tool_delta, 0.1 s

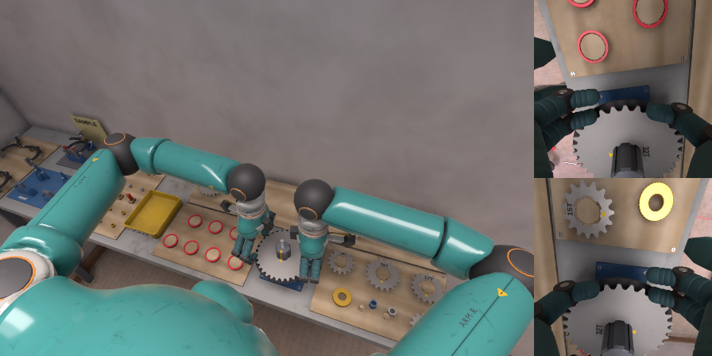R 34 677 338, -1 100 0, -19 -1 -98, 45, tips 0 -31 129, 12 29 130, -12 32 131. L -91 676 389, -3 100 0, 54 1 84, 45, tips 0 31 129, 12 -30 130, -12 -33 131. Base. Camera 749, -8 74 66, 99 10 0

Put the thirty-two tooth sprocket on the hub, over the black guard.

R499500501500499500499t500500500i500499500m500497499 L498500501500499500498t500500500i500500500m500503499
